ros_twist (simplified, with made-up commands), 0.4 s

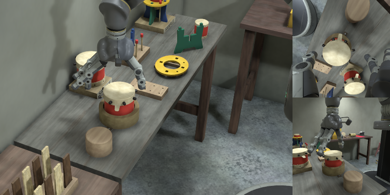R 688 59 142, 3 1 -100, 92 40 3, 149, tips 0 -88 176, 30 125 157, 0 85 178, -30 122 159. Camera 208 1260 1021, 24 -78 -58, -95 -32 3

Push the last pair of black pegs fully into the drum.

twist: {linear: {x: -0.013, y: -0.020, z: 0.000}, angular: {x: 0.01, y: 0.01, z: 0.51}}
gripper: {position: 0.149}
thumb: {thumb_x: 0.000, thumb_y: 0.000, thumb_z: 0.000}
index: {index_x: 0.000, index_y: 0.000, index_z: 0.000}
middle: {middle_x: 0.000, middle_y: 0.000, middle_z: 0.000}
ring: {ring_x: 0.000, ring_y: 0.000, ring_z: 0.000}
